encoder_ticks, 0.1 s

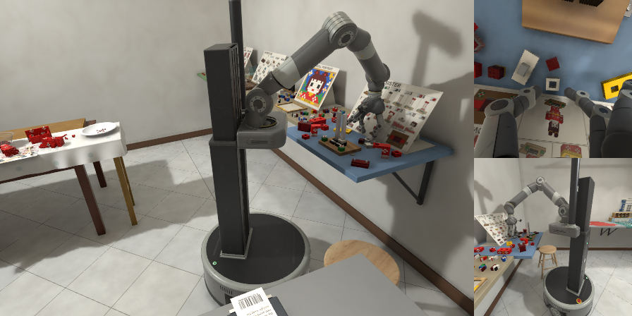R joints 7 44 45 100 -54 61 -91, 565 244 835, -1 0 -100, -62 78 0, 42, tips 0 -34 176, 30 124 157, 0 32 178, -30 124 157. Torso joints 685. Base. Camera 209 -1232 1427, -19 87 -45, 98 18 -7
2128,2551,2555,3183,1428,2747,1009,42,0,-34,176,30,124,157,0,32,178,-30,124,157,685,0,0,2048

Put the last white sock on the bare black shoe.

2127,2549,2553,3187,1427,2740,1018,42,0,-34,176,30,125,157,0,32,178,-30,125,157,685,0,0,2048
